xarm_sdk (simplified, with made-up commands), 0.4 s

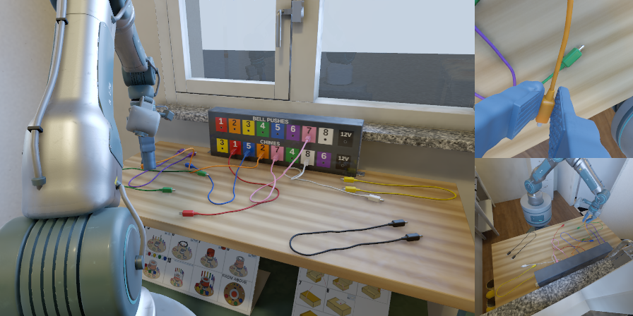R 404 421 79, -15 -16 -98, -42 -88 21, 12. Base. Camera -60 -317 460, 68 61 -40, 66 -75 -3
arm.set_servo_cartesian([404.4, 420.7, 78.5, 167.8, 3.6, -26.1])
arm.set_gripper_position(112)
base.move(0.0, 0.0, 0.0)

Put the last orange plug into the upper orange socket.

arm.set_servo_cartesian([454.8, 407.1, 93.4, 168.8, 5.2, -55.8])
arm.set_gripper_position(0)
base.move(-0.1, -0.1, 0.0)
